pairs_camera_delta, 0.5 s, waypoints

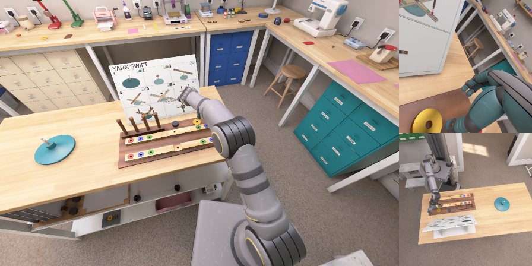R 23 -99 822, 0 62 79, 69 -57 45, 53, tips 13 6 104, 20 72 105, 5 72 105. Base. Head 8 52. Camera 644, 0 -61 -79

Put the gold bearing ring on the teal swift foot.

position x=-36 y=+25 z=+3 rotation rx=+0.2 ry=+8.6 rz=+11.0 grip=+1 thumb thumb_x=+0 thumb_y=-1 thumb_z=+1 index index_x=+0 index_y=+0 index_z=+0 middle middle_x=+0 middle_y=+0 middle_z=+0
